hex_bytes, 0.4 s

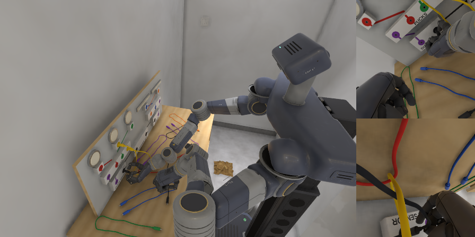R -245 801 619, -99 -3 15, -12 71 -70, 13, tips 17 27 107, 17 66 108, 6 43 73, -10 41 64, -21 39 59. L -34 733 480, -1 99 -14, 100 0 -6, 11, tips 17 -28 107, 18 -65 108, 7 -43 74, -10 -40 66, -21 -39 59. Base. Camera 878, 1 59 80, 100 -2 0

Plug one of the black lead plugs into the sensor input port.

7F180B72B800800800E1E7FE80D7FF80080080080080080080080080E800800800800800800800800800E23800800800800800800800800800800800800800800800800800800
